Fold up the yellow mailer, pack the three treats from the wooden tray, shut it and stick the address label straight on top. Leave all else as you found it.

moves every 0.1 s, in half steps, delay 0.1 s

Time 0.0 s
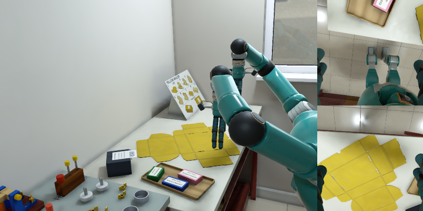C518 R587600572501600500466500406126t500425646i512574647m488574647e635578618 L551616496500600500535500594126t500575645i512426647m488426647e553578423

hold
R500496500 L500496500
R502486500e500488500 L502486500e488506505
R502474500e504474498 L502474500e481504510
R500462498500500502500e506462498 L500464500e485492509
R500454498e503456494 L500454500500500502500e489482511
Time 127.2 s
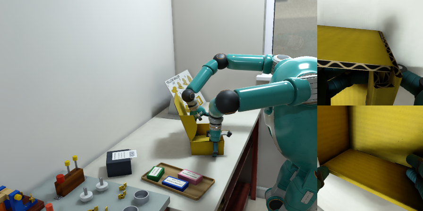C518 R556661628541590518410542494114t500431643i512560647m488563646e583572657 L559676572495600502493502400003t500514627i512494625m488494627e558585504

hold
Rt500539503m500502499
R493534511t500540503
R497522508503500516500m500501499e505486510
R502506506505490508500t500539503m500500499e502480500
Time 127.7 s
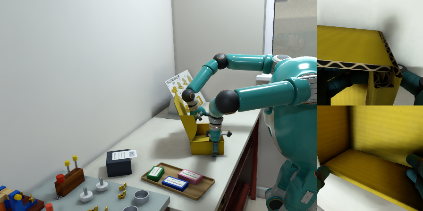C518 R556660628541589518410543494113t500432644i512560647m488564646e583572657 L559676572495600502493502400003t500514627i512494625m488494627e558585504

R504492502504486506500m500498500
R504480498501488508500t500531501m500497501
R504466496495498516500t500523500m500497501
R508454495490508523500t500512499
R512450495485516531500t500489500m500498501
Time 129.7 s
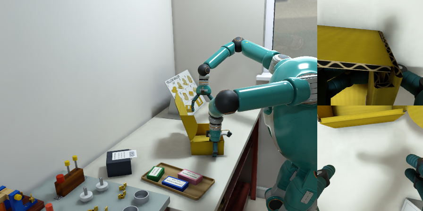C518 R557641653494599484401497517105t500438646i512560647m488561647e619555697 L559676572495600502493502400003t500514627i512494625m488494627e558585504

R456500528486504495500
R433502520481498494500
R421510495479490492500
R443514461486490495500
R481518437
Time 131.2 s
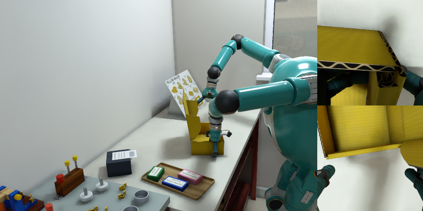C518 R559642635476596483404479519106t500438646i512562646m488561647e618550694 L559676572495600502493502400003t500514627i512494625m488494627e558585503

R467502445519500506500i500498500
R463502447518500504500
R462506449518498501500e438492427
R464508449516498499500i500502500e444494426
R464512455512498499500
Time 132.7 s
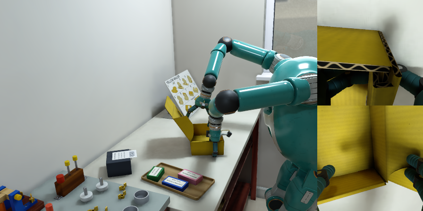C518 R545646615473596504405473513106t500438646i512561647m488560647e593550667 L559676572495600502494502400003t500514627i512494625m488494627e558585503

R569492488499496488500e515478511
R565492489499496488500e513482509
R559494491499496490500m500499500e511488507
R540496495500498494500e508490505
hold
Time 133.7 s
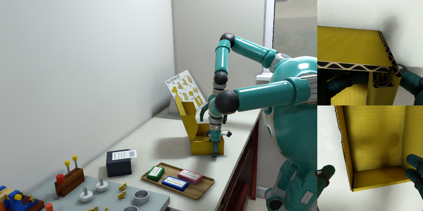C518 R564643612482598503402482510106t500438646i512561647m488562646e596545669 L559676572495600502494502400003t500514627i512494625m488494627e558585503

R494488499t500510500i500490500m500488501
R490468499t500511500i500488500m500487500
R484450499t500509500i500488500m500489500
R478438498t500506500i500488497m500489496
R474432498t500504500i500488492m500488491
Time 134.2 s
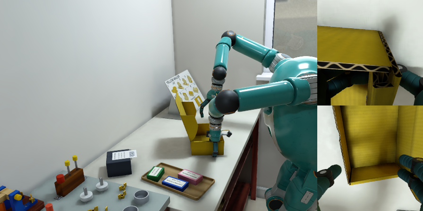C518 R562635612482598502402482510083t500449646i512548647m488548647e598542670 L559676572495600502494502400003t500514627i512494625m488494627e558585503

R470432500t500505500i500487487m500487487
R464434501t500507496i500488487m500488488e514476497
R460436501500498498500t500509492i500490491m500489492e509478491
R458438501t500509489i500497496m500497496
R454440504500500498500t500512487i500498499m500498499
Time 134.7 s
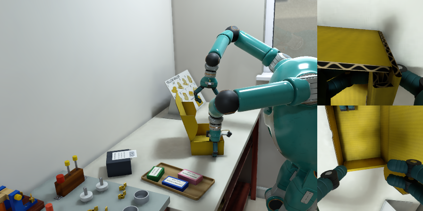C518 R553617612483599502402483509053t500459641i512529631m488529632e602536670 L559676572495600502494502400003t500514627i512494625m488494627e558585503

R450442504t500510491i500498500m500498500
R446446504502500496500t500508495
R442452505501500494500t500499504i500497499m500497499
R438458507499500492500t500493505i500499500m500499500
R430472508499500492500t500499499
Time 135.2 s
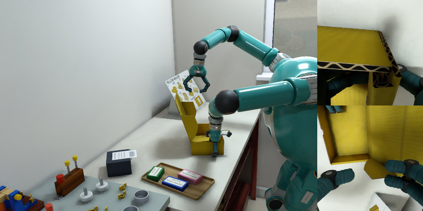C518 R540602613486599502401486509040t500469632i512527631m488526631e600535665 L559676572495600502494502400003t500514627i512494625m488494627e558585503

R424486508499500490500t500503496
R422496506499502488500e457530439
R424502506499502488500
R436502507499500490500t500503500
R450504506499500490500t500502500
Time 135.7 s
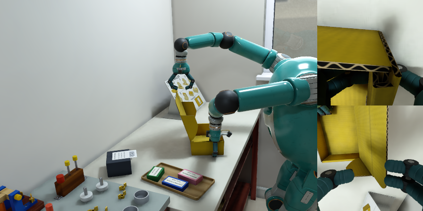C518 R521598615497600501400497509039t500470630i512527631m488526631e590542651 L559676572495600502494502400003t500514627i512494625m488494627e558585503

R470502504
hold
hold
R496502500
hold
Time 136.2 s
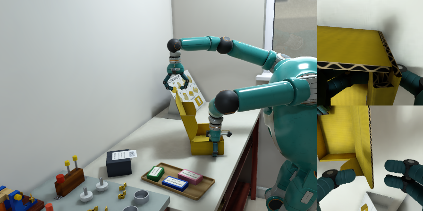C518 R517598615500600500400500509038t500472630i512527631m488526631e585548643 L559676572495600502494501400003t500514627i512494625m488494627e558585503

Rt500502500i500497500m500497500
R496514498t500505500i500495500m500495500
R494530499i500495500m500495500
R496544498t500504500i500495500m500495500
R502546498t500503500i500495500m500495500
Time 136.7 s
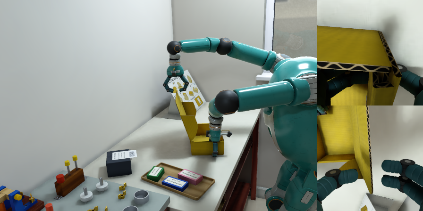C518 R516602615500600500400500509029t500476630i512522631m488522631e585549643 L559676572495600502494502400003t500514627i512494625m488494627e558585503

R506548500i500495500m500495500
R508548499t500503500i500495500m500495500e501506516
R510548497500498500500t500504500i500495500m500495500
R510544497i500495500m500495500
R510548499t500504500i500495500m500495500
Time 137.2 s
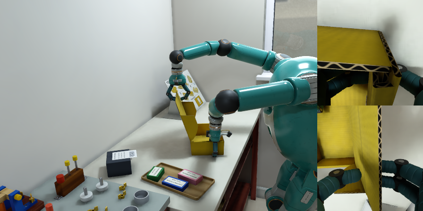C518 R519614615499600501400499509018t500481630i512515631m488515631e585551648 L559676572495600502494502400003t500514627i512494625m488494627e558584503

R510542499t500504500i500496500m500496500
R502530500501500516500t500505500i500497500
R490512499503500534500t500505500
R482502499504500546500t500500499e527458536
R476508500504500550500t500502498i500497499m500497499
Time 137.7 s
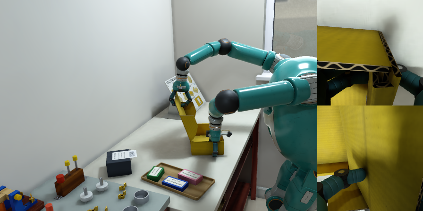C518 R519622615484599502402484509008t500486631i512510631m488510631e587551655 L559676572495600502494502400003t500514627i512494625m488494627e558585503

R468514501504500546500t500503497
R464520501503500538500
R460524501503500534500
R460526501503500532500
R462530501503500532500e493506489
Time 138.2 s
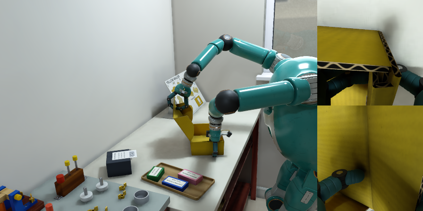C518 R511625616450586505414450508010t500484629i512511632m488511632e591546659 L559676572495600502494502400003t500514627i512494625m488494627e558585503

R464532501503500536500t500505499i500496497m500495497e491510487
R468534501503500540500i500495497
R470538502506500544500t500504500i500494496m500494496
R476534502506500546500
R480526500504500546500m500493496
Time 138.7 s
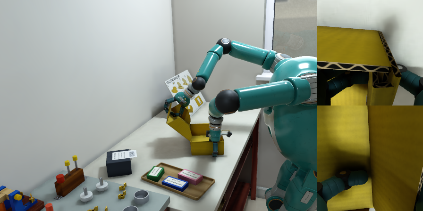C518 R503632616425565507435424505007t500489626i512513633m488512633e588551658 L559676572495600502494502400003t500514627i512493625m488494627e558585504

R486518499501500534500t500502500i500491494m500491494
Rt500501501i500492494
Rt500499502i500493495m500493495
R496508500t500498503i500494496m500494496 L505532492
Rt500497503i500495497m500495496 Lt500488495i500507500m500508498
R504502500501502488500t500492507i500502502m500502502e501480492 L505528492t500495498i500503500m500503499
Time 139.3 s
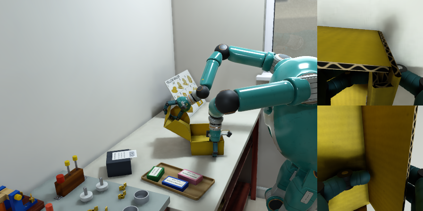C518 R501633616414551507449414504004t500491625i512512633m488512633e587559660 L559676572495600502494502400003t500514627i512493625m488494627e558585503

R516492499499502468500t500476515i500524512m500524512 L503524492t500501500i500501500m500500501
R526480500498502456500t500454520i500541514m500541514 L503518492t500502500i500499500m500499500
R532468499498502454500t500458513i500543509m500542509e520448498 L503510494t500503500i500497501m500497501
R540452497496500456500t500460504i500536501m500536501e525454508 L502506496498500504500t500504500i500496501m500496501
R550440494497500460500t500471497i500515499e527456512 L502498498t500511502i500486504m500486503
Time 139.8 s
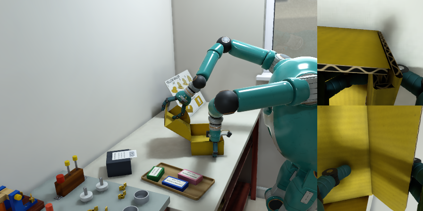C518 R506629616432573507427432506075t500455646i512547647m488547647e590548659 L559676571495600501494501400007t500516627i512492624m488492626e558585504

R554424494497500468500t500479496i500504500m500507499e531452511 L502474500t500518505i500477507m500477505
R556422495498500476500t500495499i500498501m500498501e533454513 L502448502t500518511i500459518m500460516
R558418495499500482500t500507502m500495501 L504420502t500522516i500462519m500464518
R562424495499500482500t500511502 L510406499500502502500t500515513i500480513m500481513
R566432499499500484500i500499500 L512398499500502504500i500497505m500497505
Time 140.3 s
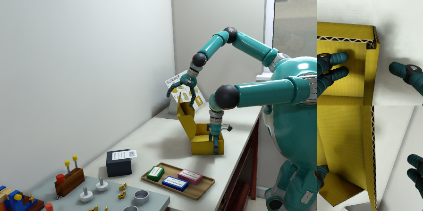C518 R521609614453588504412453507116t500429644i512562647m488563647e599535663 L559665571493600501493500400066t500538638i512455642m488455642e558578502

R573440506499502486500t500504501 L512400495500502504500
R574454526501502486500 L501426466500502506500m500503501e518446456
R572470542499500484500 L488456427501500508500t500501500e530460423
R555498564499500484500t500501500 L478478403501500508500i500501500m500501500e538476403
R539520581499500488500e541514557 L471484398500500506500
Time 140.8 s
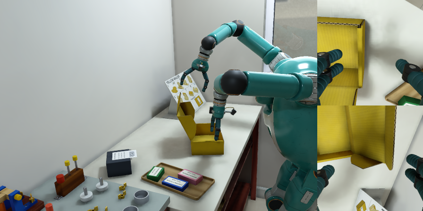C518 R541594619465594503407465508107t500437646i512561647m488561647e611528672 L559643563487599502492501400078t500547645i512452647m488452647e563563491

R524540590501500490500e535524555 L462486403498494504500t500501500
R515544589499500492500e532528551 L448480410498486502500
R512552575e522532542 L437486423498472500500
R507538558500500496500e519522531 L427484438500460500500
R503522534e509512515 L426486452500452500500
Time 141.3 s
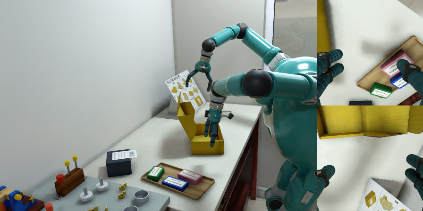C518 R548603640473596502404473508106t500438646i512561647m488561647e620534686 L548638539483599500502500400079t500549645i512452647m488452647e575560469

L429492462500448498500
L433496471502448498500
L434494479502448500500
L436496483500448498500
L437496487500448498500
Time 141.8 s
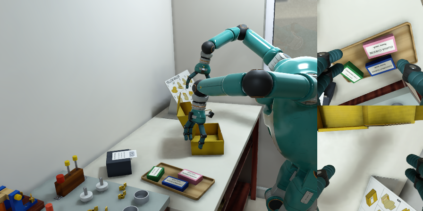C518 R549606645474597502404474508106t500438646i512561647m488561647e622536689 L529635529486599493547501412079t500549645i512452647m488452647e574560470

L439498489502452498500
L443498493502456498500
L463500495500472498500
L486500499500488500500
hold
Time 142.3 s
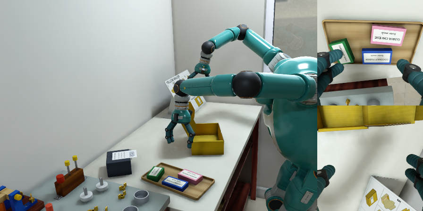C518 R549606645474597502404474508106t500438646i512561647m488561647e622535688 L514634527492599489578499437079t500549645i512452647m488452647e568562478

hold
hold
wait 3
Lt500501500i500499500m500499500
Lt500506501i500494501m500494501
Lt500515502i500485502m500485502
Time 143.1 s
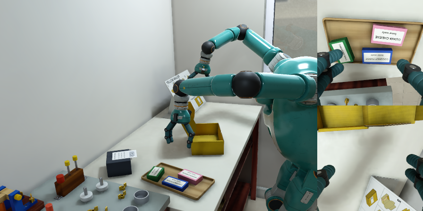C518 R549606645474597502404474508106t500438646i512561647m488561647e622536688 L514634526492599489579500438080t500549645i512452647m488452647e568562478

Lt500522501i500482501m500482501
Lt500520499i500484500m500483500
R502500500 Lt500512498i500487498m500487498
Lt500506499
Lt500502499i500496499
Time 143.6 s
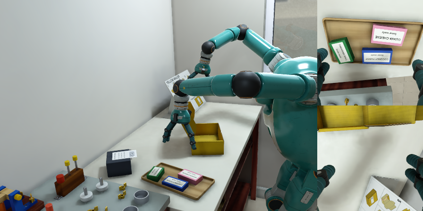C518 R549606645474597502404474508106t500438646i512561647m488561647e622536689 L514634526492599489579500438126t500574646i512429647m488428647e568562478

hold
L500504498t500495500i500505500m500505500
L497512490t500495500
L495520482498500500500t500495500i500505500m500505500
L494528474496498502500t500499500i500501500m500501500e501504494
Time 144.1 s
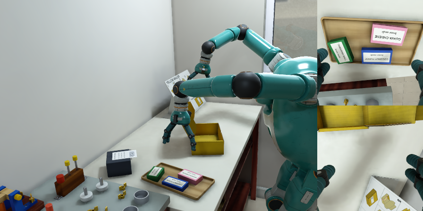C518 R549606645474597502404474508106t500438646i512561647m488561647e622535689 L514636525492599489579500438122t500571646i512431647m488431647e568563478

L492532473t500492503i500506502m500506502
L491534469498498502500t500499500i500501500m500501500
L491536467496498504500t500494501i500505501m500506501
L491540465t500489502i500509502m500509502
L491538467496498502500t500501499i500499499m500499499
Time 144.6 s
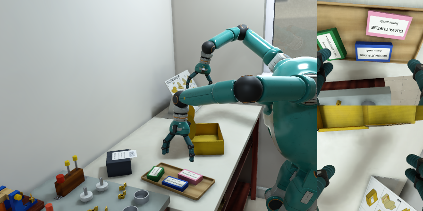C518 R549606645474597502404474508106t500438646i512561647m488561647e622536689 L512645517490598486580500440112t500565647i512436648m488436648e569566475

L491534469496498502500t500505498i500496498m500495498
L492528475i500494498
L494522478498498502500
L497514486m500499500
L500508494
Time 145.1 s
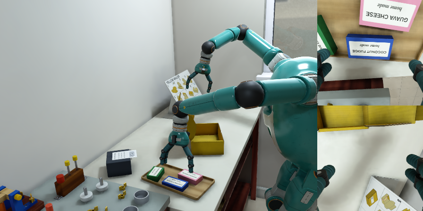C518 R549606645474597502404474508106t500438646i512561647m488561647e622536689 L510652510488598484581500441117t500567646i512434647m488433646e570569473

hold
L500500500
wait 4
L500498502
hold
hold
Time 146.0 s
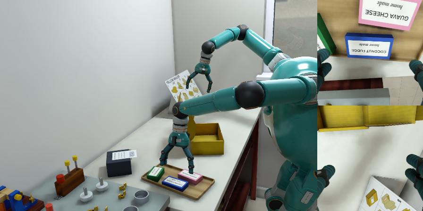C518 R549606645474597502404474508106t500438646i512561647m488561647e622536689 L509653510488598484581500441117t500568645i512434647m488433647e570570473

hold
L493522493
L489542485
L491546485
L495538492e495514508
R500500500 L498534498
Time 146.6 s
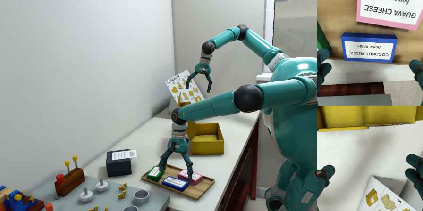C518 R549606645474597502404474508106t500438646i512561647m488561647e622536689 L508659508488598484581500441117t500568645i512434647m488433647e569574474

L500532500
L502534500
L500526500
L500516500
L500506500
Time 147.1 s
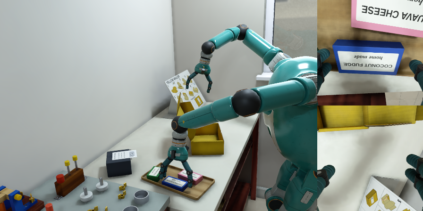C518 R549606645474597502404474508106t500438646i512561647m488561647e622535688 L508668507488598484581500441117t500568645i512434647m488433647e568577475

hold
hold
Lt500491500i500508500m500508500
Lt500487500i500512500m500512500
Li500512500m500512500
Lt500493500i500501500m500512500
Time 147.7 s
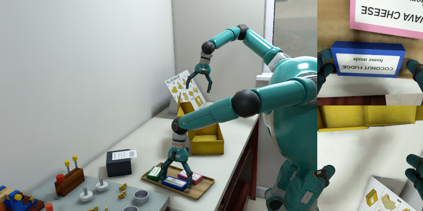C518 R549606645474597502404474508106t500438646i512561647m488561647e622535688 L508669507488598484581500441104t500561646i512440647m488440647e568578476

Lt500502500i500501500m500501500
Lt500503501i500503500m500502500
Lt500497502i500507501m500505501
Lt500494502i500508501m500508501
L500486500
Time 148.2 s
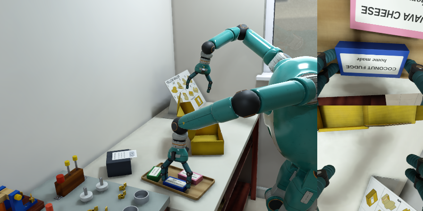C518 R549606645474597502404474508106t500438646i512561647m488561647e622535688 L508669507488598484581500441096t500559646i512446647m488446647e568578476

L500462500t500490500i500510500m500510500
L498444500
L500442502t500490500i500509500m500507500
L502458500t500492499i500507499m500506499
L500480500t500503499i500497500m500496500
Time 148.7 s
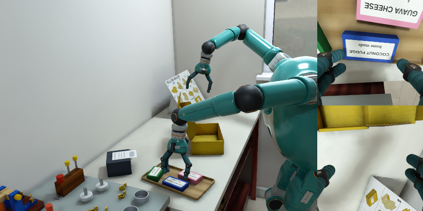C518 R549606645474597502404474508106t500438646i512561647m488561647e622535688 L508657507488598484581500441075t500548647i512456647m488456647e569573474

L500496500t500503499
Lt500503499i500494500
R500500500 L500500500
Lt500508500i500490500m500490500
Lt500515500i500482500m500482500
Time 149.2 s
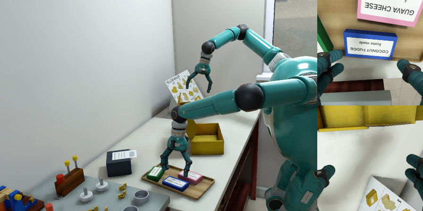C518 R549606645474597502404474508106t500438646i512561647m488561647e622535688 L508656507488598484581500441080t500549645i512452647m488452647e569572473

Lt500517501i500483500m500482500
Lt500511500i500488499m500489499
Lt500507499
Lt500503499
Lt500501500
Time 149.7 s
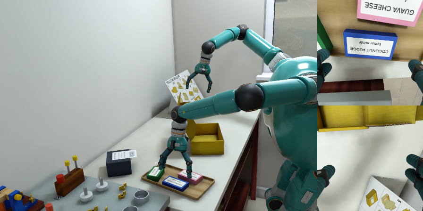C518 R549606645474597502404474508106t500438646i512561647m488561647e622535688 L508656507488598484581500441117t500567646i512433647m488433647e569572473

hold
hold
hold
L500516500500504500500
L502538498498508500500
L502546498498508500500
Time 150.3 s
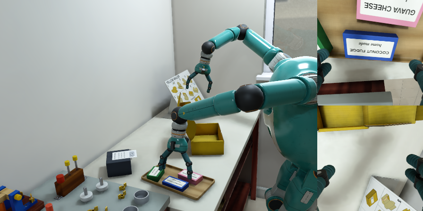C518 R549606645474597502404474508106t500438646i512561647m488561647e622535688 L508659507488598484580500440118t500568646i512433646m488433646e569572473

L500542500
L500536500
L500536498
L500524498
L500512500
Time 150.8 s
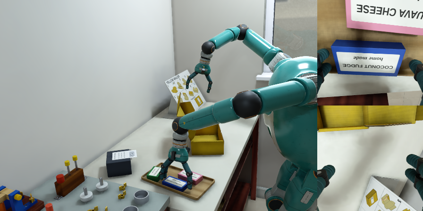C518 R549606645474597502404474508106t500438646i512561647m488561647e622535688 L508669507487598483578500438118t500568646i512433646m488433646e568578474

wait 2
Lt500498499i500502500m500502500
Lt500490499i500511500m500511500
Lt500488500i500512500m500512500
Lt500490500i500512500m500512500
Lt500494500i500499500m500499500
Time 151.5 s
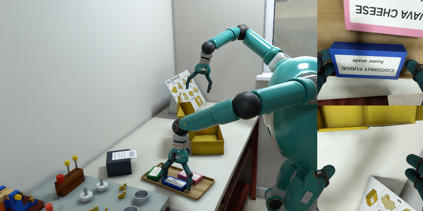C518 R549606645474597502404474508106t500438646i512561647m488561647e622535688 L508670507487598484578500438101t500560645i512441646m488441646e568579475

Lt500503500i500501500m500501500
Lt500502501i500505501m500505501
Lt500498502i500509501m500509501
Lt500494502i500509501m500509501
Lt500492501i500510500m500510500
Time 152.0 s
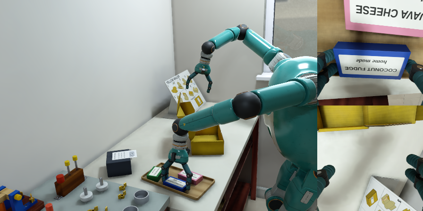C518 R549606645474597502404474508106t500438646i512561647m488561647e622535688 L508670507487598484578500438096t500559646i512446647m488446647e568579475

Lt500490500
L500488500t500489500m500509500
L500472500
L500460502
L502456502i500508500
